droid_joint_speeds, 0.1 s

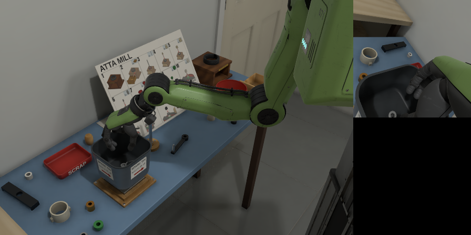R joints 6 3 97 -66 5, 522 -182 159, 0 0 -100, 100 -8 0, 34, tips 15 22 124, 24 72 125, 6 72 125, -10 40 67. Torso joints 911. Base. Camera 332 585 861, 3 -79 -61, -100 -6 2

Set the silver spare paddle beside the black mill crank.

[-0.01, -0.02, -0.58, 0.60, -0.06, 0.64, 0.000, 0.000, 0.000, 0.000, 0.000, 0.000, 0.000, 0.000, 0.000, 0.000, 0.000, 0.000, 0.000, 0.000, 0.000, 0.00]
